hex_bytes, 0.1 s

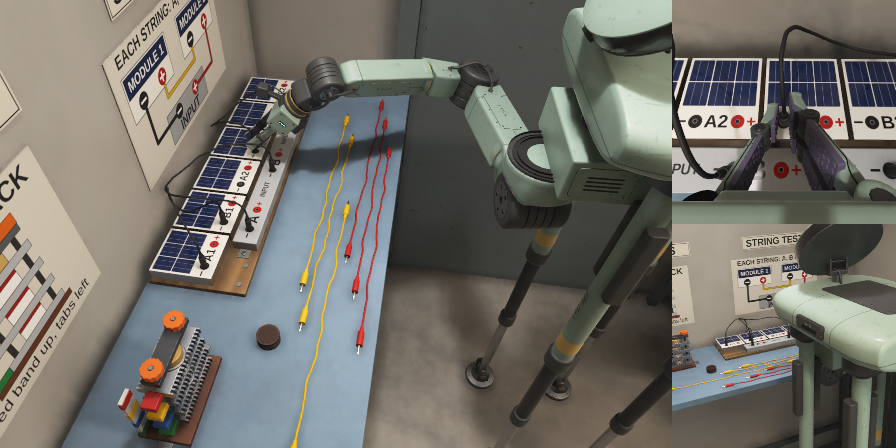R -195 737 946, -69 72 12, 17 0 99, 11. Camera 806, 0 74 68, 100 1 0

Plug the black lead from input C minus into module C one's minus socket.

80380180280580D7FDC82
